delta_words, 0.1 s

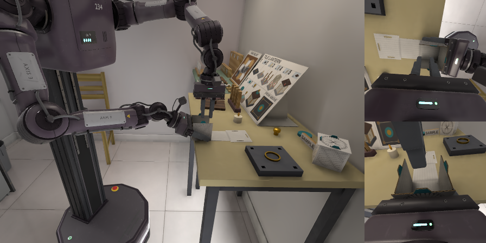R 104 380 659, 91 42 3, 3 0 -100, 77. L 104 301 663, 0 100 -7, -100 0 -3, 20. Base. Camera 1299, 2 45 89, 100 -3 0

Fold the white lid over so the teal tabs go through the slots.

R down 1 tipaway 0 close 1 L right 28 up 26 away 22 tipnear 8 close 3 B500500500
